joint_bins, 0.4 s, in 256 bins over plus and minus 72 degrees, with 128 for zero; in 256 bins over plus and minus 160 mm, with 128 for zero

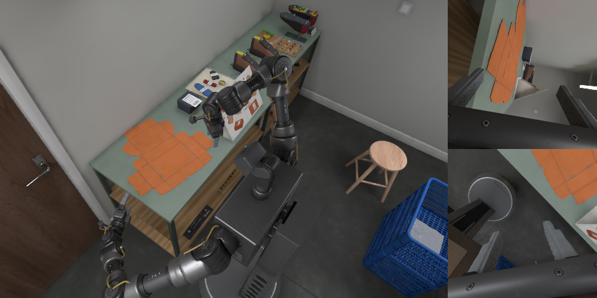R joints 152 21 -108 119 -64 53 -46, 364 -131 458, 0 0 -100, 85 -53 0, 62. L joints 51 51 -82 82 3 31 -34, 618 222 96, 46 -87 -15, 0 -17 99, 110. Torso joints 744. Base. Camera -88 520 1443, 31 -52 -80, -81 -58 6

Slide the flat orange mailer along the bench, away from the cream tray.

125 129 133 128 122 127 207 145 128 128 128 128 128 128 128 255 128 128 128 128
